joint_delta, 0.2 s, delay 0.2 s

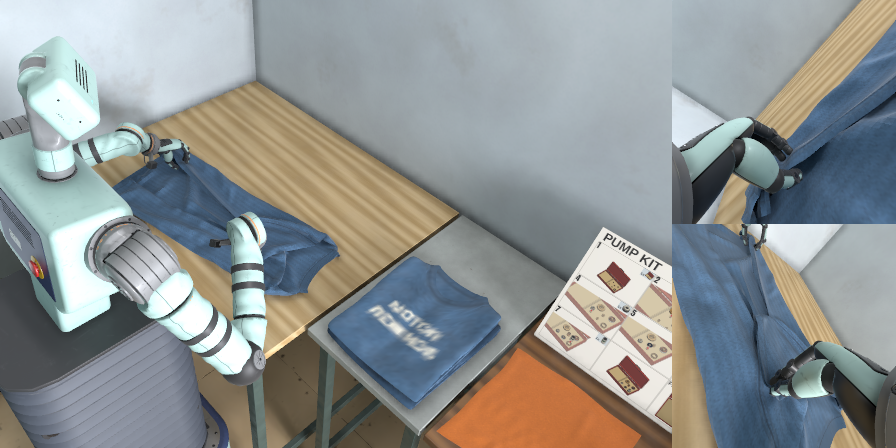R joints 21 29 -32 124 55 -96 44, 396 -88 45, 0 0 -100, 79 61 0, 0, tips 13 36 106, 19 42 106, 6 42 107. L joints 1 43 -4 116 37 -63 46, 463 354 35, 24 1 -97, -97 -4 -24, 21, tips 13 -23 104, 18 -56 105, 3 -57 105. Torso joints 259. Base. Camera -218 -955 1174, 52 50 -69, 72 -69 5

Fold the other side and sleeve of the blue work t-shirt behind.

R500500500500500500500501t502524489i497486493m498490494 L494500501504499501500490t500496500i500507500m500507500 B500500500
